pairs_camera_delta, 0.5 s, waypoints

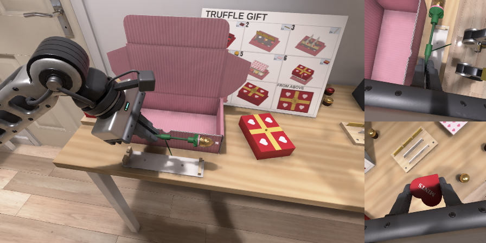R 502 50 357, 33 33 89, 78 44 -45, 53. L -67 30 388, 46 50 73, -15 86 -49, 5. Base. Head 9 45. Camera 1198, 0 -71 -70

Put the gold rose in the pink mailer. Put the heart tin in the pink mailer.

R: position x=-114 y=-34 z=-8 rotation rx=+0.1 ry=-8.7 rz=-8.5 grip=-10 | L: position x=+9 y=-70 z=+71 rotation rx=-7.8 ry=+0.4 rz=-0.7 grip=+1 | base forward=+0 left=+0 turn_left=+0.0 | head pan=-0.1 tilt=+0.0
